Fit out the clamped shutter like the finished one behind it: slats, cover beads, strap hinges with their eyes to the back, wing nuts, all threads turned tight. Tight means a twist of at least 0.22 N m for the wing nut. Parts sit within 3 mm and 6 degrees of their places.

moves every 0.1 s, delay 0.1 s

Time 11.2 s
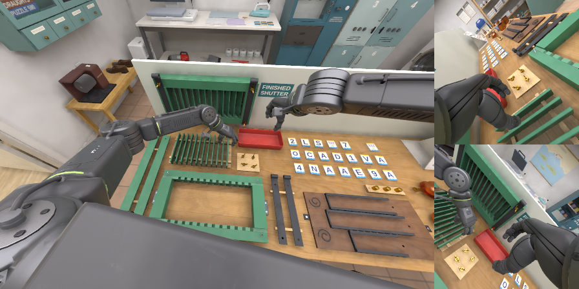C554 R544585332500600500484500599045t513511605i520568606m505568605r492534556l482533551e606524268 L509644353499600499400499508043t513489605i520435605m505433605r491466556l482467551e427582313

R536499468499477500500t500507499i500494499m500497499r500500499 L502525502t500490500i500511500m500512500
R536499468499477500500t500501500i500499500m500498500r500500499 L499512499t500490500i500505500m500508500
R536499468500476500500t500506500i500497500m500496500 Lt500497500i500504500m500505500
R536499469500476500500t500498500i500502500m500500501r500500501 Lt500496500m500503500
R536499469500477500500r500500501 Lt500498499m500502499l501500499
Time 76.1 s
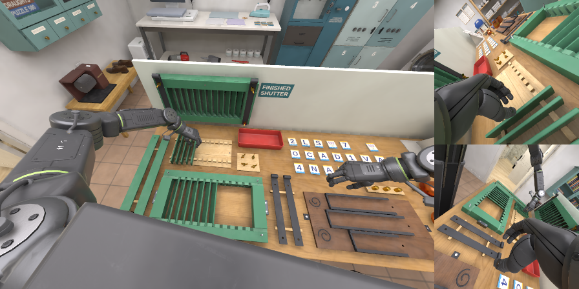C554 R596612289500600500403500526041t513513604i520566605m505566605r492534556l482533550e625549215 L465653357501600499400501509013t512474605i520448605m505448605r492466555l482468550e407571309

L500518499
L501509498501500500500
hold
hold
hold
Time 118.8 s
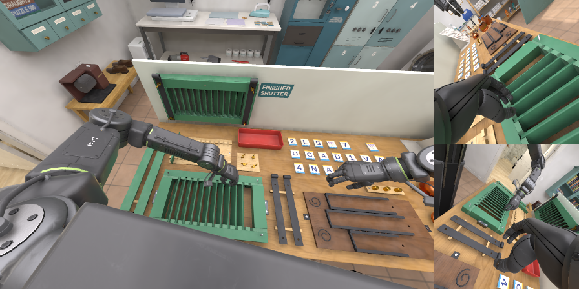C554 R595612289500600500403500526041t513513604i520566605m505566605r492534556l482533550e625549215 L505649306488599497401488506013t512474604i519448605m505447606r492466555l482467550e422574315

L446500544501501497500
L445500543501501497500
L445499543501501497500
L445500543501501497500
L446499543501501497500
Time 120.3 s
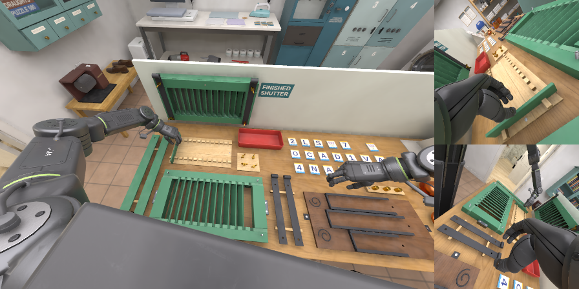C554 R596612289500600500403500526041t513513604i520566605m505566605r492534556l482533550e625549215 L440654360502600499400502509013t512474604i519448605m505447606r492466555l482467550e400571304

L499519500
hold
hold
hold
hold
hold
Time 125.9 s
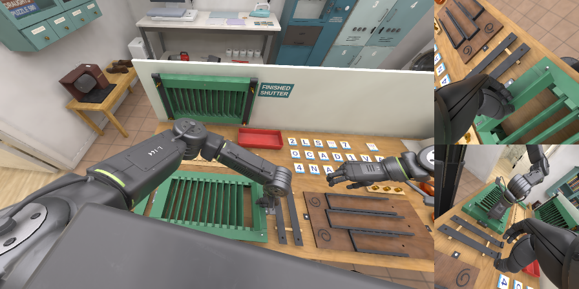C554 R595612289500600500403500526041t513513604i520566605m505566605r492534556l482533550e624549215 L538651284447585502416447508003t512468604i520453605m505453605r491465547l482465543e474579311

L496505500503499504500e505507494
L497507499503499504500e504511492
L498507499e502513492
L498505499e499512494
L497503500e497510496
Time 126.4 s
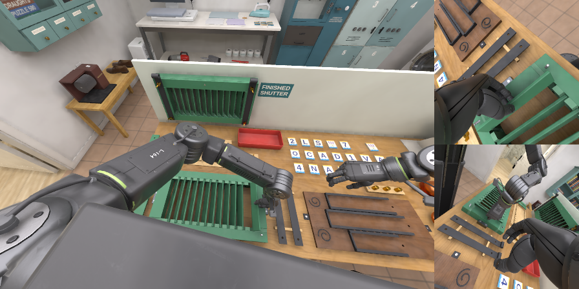C554 R595612289500600500403500526041t513513604i520566605m505566605r492534556l482533550e624549215 L537653284443582504418443505003t512468604i520453605m505453605r491465547l482465543e475582309

L496502501501500500500t502490496m499506497r500499500e496509496
L497501502502501500500e496508497
L497501501502501499500e495509497
L496502499501501497500e493509498
L495503499501501494500e489505501
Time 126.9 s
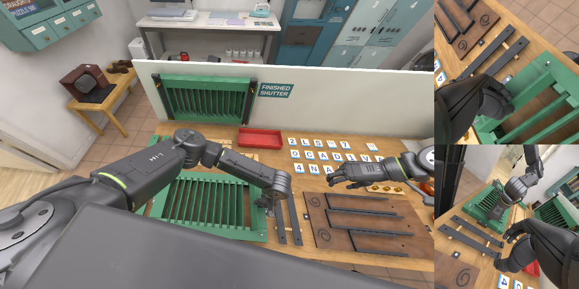C554 R595612289500600500403500526041t513513604i520566605m505566605r492534556l482533550e624549215 L536654285443582505418443505003t513469604i520454605m505453605r492464547l482465543e473586307

L495503499500501492500e486502504
L495502499e490500504
L497501499499500496500e495499503
hold
hold
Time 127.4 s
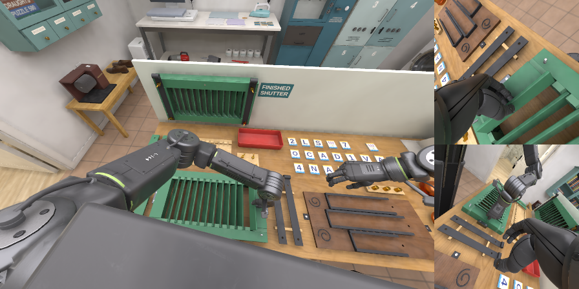C554 R595612289500600500403500526041t513513604i520566605m505566605r492534556l482533550e624549215 L535656285450586506414450506003t513469604i520454605m505453605r492464547l482465543e468588308

hold
hold
hold
hold
L498499499
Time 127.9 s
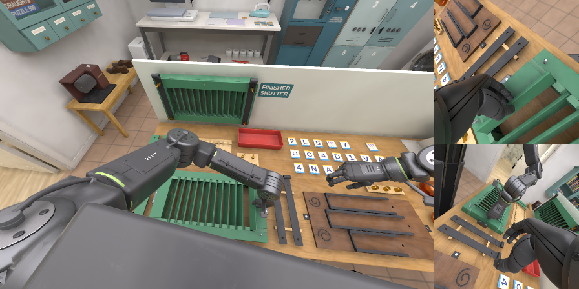C554 R595612289500600500403500526041t513513604i520566605m505566605r492534556l482533550e624549215 L535656285451587506413450506003t513469604i520454605m505453605r492464547l482465543e468587309

hold
hold
hold
L499500499t501495498i499503499m500503498
Lt499500500i500501500m500501500
Lt500501500i500499500m500499500
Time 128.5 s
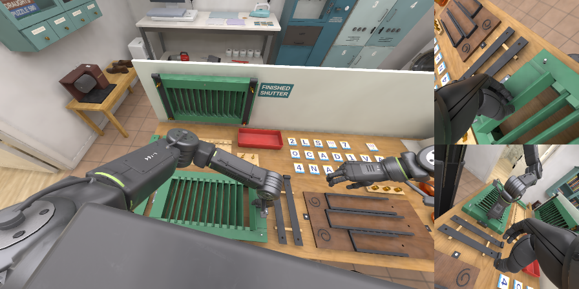C554 R595612289500600500403500526041t513513604i520566605m505566605r492534556l482533550e624549215 L535656285451587506413450506003t512469604i519454605m505453605r492464547l482465543e468587309

Lt500501500i500498500m500498500
Lt500501500i500497500m500497500
Lt500502500i500496500m500497500
Lt501509500i501488500m500489500r500502502l500500501
Lt501514500i501481500m500483500r500503503l501502503
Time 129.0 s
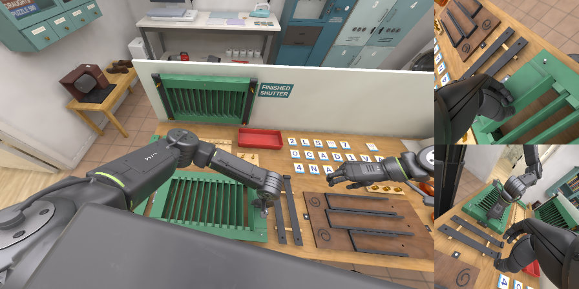C554 R595612289500600500403500526041t513513604i520566605m505566605r492534556l482533550e624549215 L535656285451587506413450506008t512472604i519452605m505451604r492464547l482465543e468588309

Lt500518500i501474499m500475500r500501505l500502504
Lt500514500i500471499m500474500r500500503l500501502
Li500472499m501473500r500500502l500500501
Lt500504500i500475499m501475500r500500502l500500501
Li500476498m501477500
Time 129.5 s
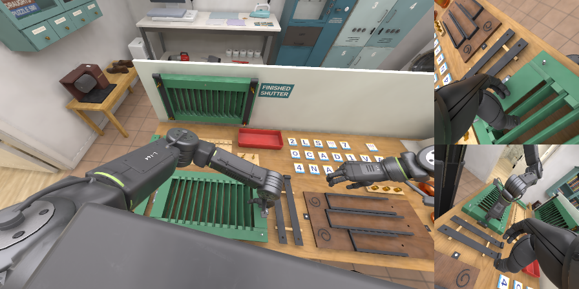C554 R596612290500600500403500526041t513513604i520566605m505566605r492534556l482533550e625549216 L536654285452587506413451506044t513491604i519436603m505434602r492466552l482467547e469587309

Li501476499m501478501r500500502
Li501476499m501479501r500500502l501500501
Lm501479502l501500501
L504500500i502475499m501479502r500500502l500500501e504505496
L512489499i502474498m501479502r500500501l500500502e509506493
L504482502500500501500i502475497e499503498
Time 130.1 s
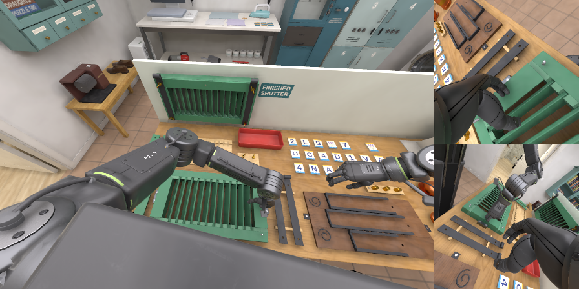C554 R596612290500600500403500526041t513513604i520566605m505566605r492534556l482533550e625549216 L536653285452588506413452506050t512492604i519431604m505428603r492466555l482467548e469587310

L482482507500500498500i502483497m500488501e475499508
L456485513500500495500i500507502m500505501e448495517
L438491517500500493500i499519504m499516501e430494517
L431496518499500492500i499520503m499517500e421492511
L430498519499500492500m499512499
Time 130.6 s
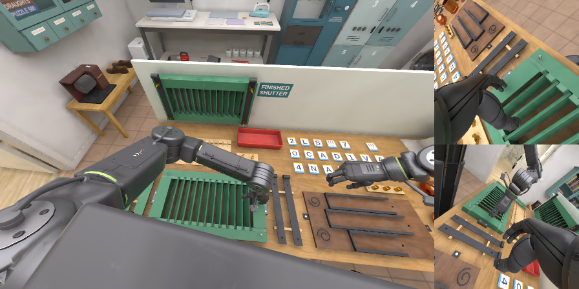C554 R595612289500600500403500526041t513513604i520566605m505566605r492534556l482533550e624549215 L526647288456590506410456506063t512492604i521416604m506417606r492466555l482467550e454587313

L431499519499500493500i500505500
L432500518499500493500m500502500
L432500518499500493500
L431500518498500493500
L430499518498500493500i500501500
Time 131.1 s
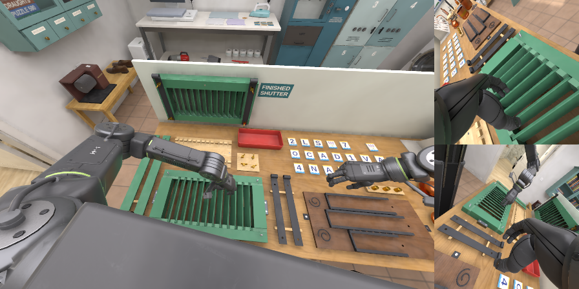C554 R595612289500600500403500526041t513513604i520566605m505566605r492534556l482533550e624549215 L497647297468595504406467507052t513492604i520428605m505428605r492466555l482467550e418581310

L431500518499500492500
L431500519499500492500
L432500519499500492500
L432500519499500493500
L432500519499500493500
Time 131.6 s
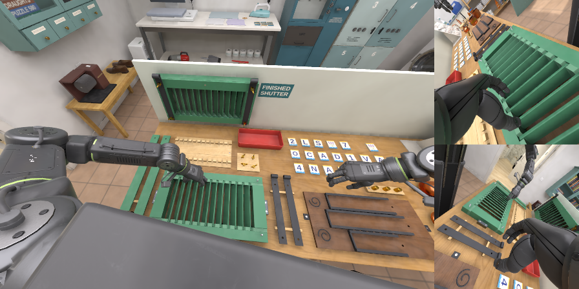C554 R596612289500600500403500526041t513513604i520566605m505566605r492534556l482533550e625549215 L468647305480598502402480508051t513492604i520429605m505429605r492466555l482467550e388568294

L431500519499500493500
L431500519500500492500
L432499519500501492500
L432499519500501492500
L436504517499501493500
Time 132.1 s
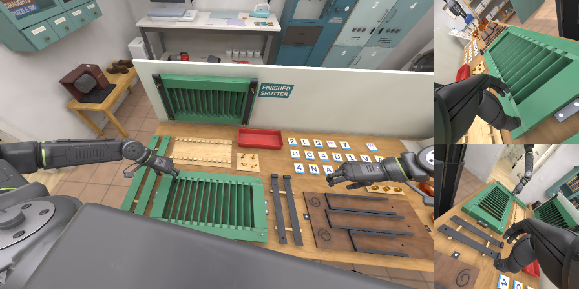C554 R596612289500600500403500526041t513513604i520566605m505566605r492534556l482533550e625549215 L438647314491600501401491508051t512492604i520429605m505429605r492466555l482467550e376558278

L443513516499500493500
L458524512500500495500
L476532507
L491530502
L498518499
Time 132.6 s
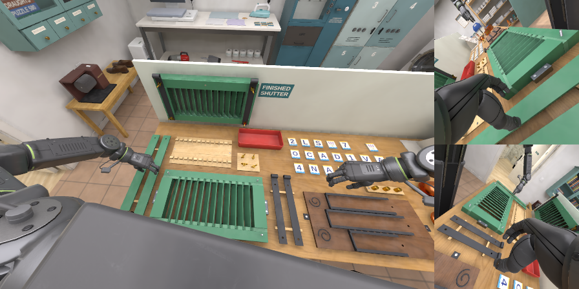C554 R596612290500600500403500526041t513513604i520566605m505566605r492534556l482533550e625549215 L417654320501600500400501508051t512492604i520429605m505429605r492466555l482467550e375559276

L500507498
L500501498500500500500
hold
hold
hold
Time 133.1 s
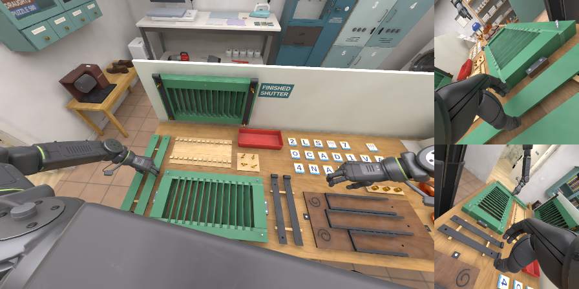C554 R596612289500600500403500526041t513513604i520566605m505566605r492534556l482533550e625549215 L416659320501600500400501508051t512492604i520429605m505429605r492466555l482467550e377561278

hold
hold
L501499499
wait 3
L501506500e503502506
L501512501e506505511
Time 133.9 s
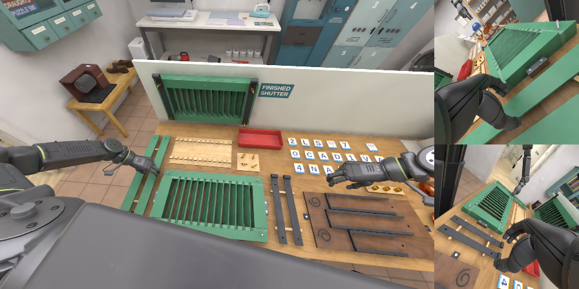C554 R596612289500600500403500526041t513513604i520566605m505566605r492534556l482533550e625549215 L416659320501600500400501508051t512492604i520429605m505429605r492466555l482467550e377561278

L500516501e506508509
L500515500e506509508
L500510499
L500504499501501501500
hold
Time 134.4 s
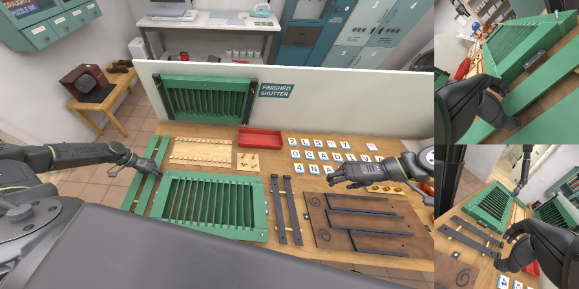C554 R596612289500600500403500526041t513513604i520566605m505566605r492534556l482533550e625549215 L417665320501600500400501509051t512492604i520429605m505429605r492466555l482467550e379564281

hold
L500500499500500500500
hold
hold
Lt500497500i500503500m500503500
L500499499t500495500i500506500m500505500
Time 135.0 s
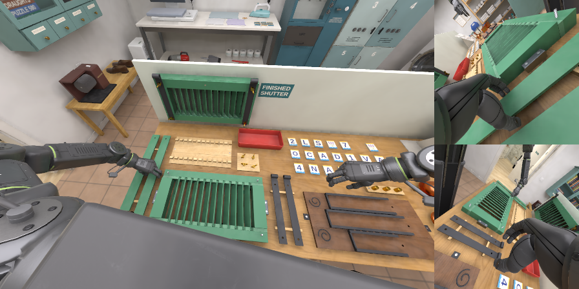C554 R596612289500600500403500526041t513513604i520566605m505566605r492534556l482533550e625549215 L416665320500600500400500509051t512492604i520429605m505429605r492466555l482467550e379564281

Lt500495500
Lt500495500i500505500m500505500
Lt500496500i500505500m500505500
Lt500501500i500500501m500505500
Lt500498500i500501500m500501500
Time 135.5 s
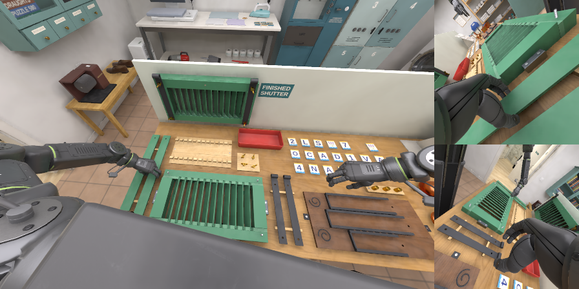C554 R596612289500600500403500526041t513513604i520566605m505566605r492534556l482533550e625549215 L417665320500600500400500509040t513488605i520435605m505435605r492466555l482467550e379564281

Lt501491499i499503499m500502499r500500499l500500499
Lt501484498i499507499m500504499r500500497l501500498
Lt501484497i499507499m500506498
Lt501484497i499509499m500508498l501500498
Lr500500498l500500498
Lr500500498
Lr500500498l500500498
L500498499
L500489499m500508498r500500498l500499498
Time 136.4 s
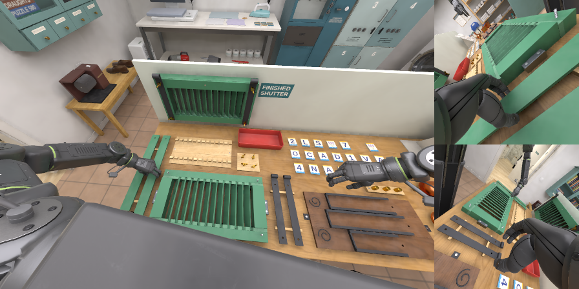C554 R596612289500600500403500526041t513513604i520566605m505566605r492534556l482533550e625549215 L416665320500600500400500509038t513486604i520436605m505435605r492466551l482467546e379564281

L500478499
L501462500
L504453499500502500500i500509499r500499498l500499498
L513458499500509500500
L523471498500516499500
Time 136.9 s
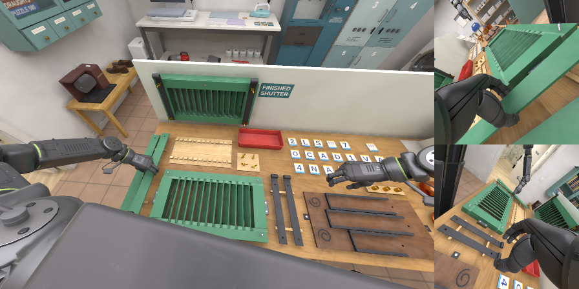C554 R596612289500600500403500526041t513513604i520566605m505566605r492534556l482533550e625549215 L417654320500600500400500510038t513486604i520436605m505435605r492466549l482466544e376558277

L531485498500520499500
L535494498500522499500r499499499
L536498498500523499500
L536499498500523499500
L536500497501523499500
